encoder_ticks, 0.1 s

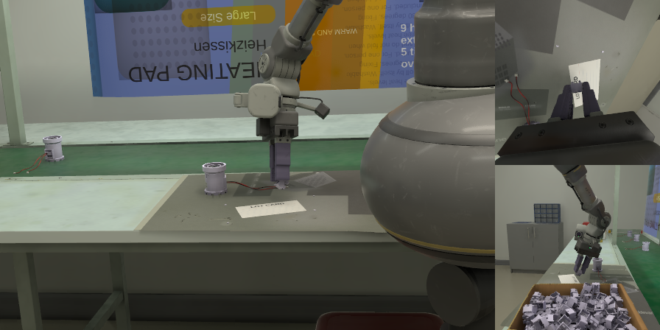R joints 24 80 21 64 -14 56 -76, 562 -75 55, -24 25 -94, -90 31 31, 22. Torso joints 231. Camera -707 891 476, 79 -56 -24, -58 -81 -6
2319,2956,2290,2781,1893,2683,1180,22,231

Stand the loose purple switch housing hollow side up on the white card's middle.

2449,2997,2410,2817,1931,2654,983,18,231
